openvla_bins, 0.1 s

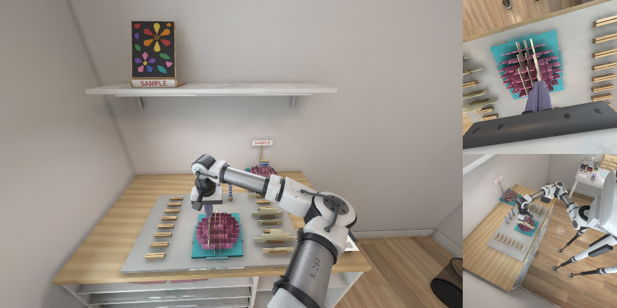R -87 236 610, 0 87 49, -100 2 -3, 0. Base. Camera 653, 0 -87 -49

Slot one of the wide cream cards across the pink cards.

128 133 131 128 128 128 0 128 128 128
